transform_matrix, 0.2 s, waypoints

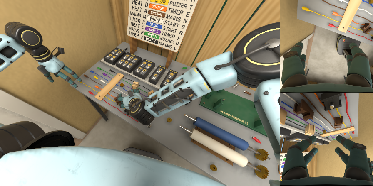R 388 151 924, 59 49 -65, -64 77 0, 48, tips 19 -32 131, 19 32 131, -19 32 131, -19 -32 131. L 361 461 999, 0 0 -100, 0 -100 0, 112, tips 19 66 131, 19 -66 131, -19 -66 131, -19 66 131. Base. Camera 119 19 1402, 53 13 -84, 24 -97 0
right matrix: -0.497 -0.637 0.589 0.388 -0.411 0.771 0.487 0.151 -0.764 0.000 -0.645 0.924; gripper: 0.048; thumb: 0.019 -0.032 0.131; index: 0.019 0.032 0.131; middle: -0.019 0.032 0.131; ring: -0.019 -0.032 0.131
left matrix: 1.000 0.004 0.000 0.361 0.004 -1.000 -0.001 0.461 0.000 0.001 -1.000 0.999; gripper: 0.112; thumb: 0.019 0.066 0.131; index: 0.019 -0.066 0.131; middle: -0.019 -0.066 0.131; ring: -0.019 0.066 0.131
base: 0.000 0.000 0.000

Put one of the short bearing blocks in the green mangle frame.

right matrix: -0.498 -0.637 0.588 0.388 -0.411 0.770 0.488 0.151 -0.764 0.001 -0.645 0.924; index: 0.019 0.033 0.131; middle: -0.019 0.033 0.131; ring: -0.019 -0.033 0.131
left matrix: 1.000 0.003 -0.001 0.361 0.003 -1.000 0.001 0.461 -0.001 -0.001 -1.000 0.999
base: 0.004 0.003 0.074
